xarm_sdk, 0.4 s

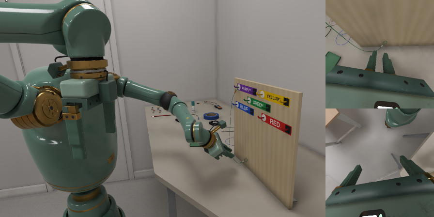R 346 -386 352, -5 0 -100, 0 100 0, 110. L 643 98 76, 65 44 -62, 24 -89 -38, 18. Base. Camera 564 -734 505, -22 94 -26, 98 20 -8
right.set_servo_cartesian([345.6, -386.2, 352.3, -179.9, -3.1, -179.9])
right.set_gripper_position(850)
left.set_servo_cartesian([643.2, 98.3, 76.4, -148.6, -43.4, -7.6])
left.set_gripper_position(142)
base.move(0.0, 0.0, 0.0)

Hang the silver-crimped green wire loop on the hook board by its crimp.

right.set_servo_cartesian([346.0, -386.5, 352.0, -180.0, -3.2, -179.9])
left.set_servo_cartesian([687.9, 119.1, 29.7, -139.0, -37.2, -10.8])
base.move(0.0, -0.1, 0.0)
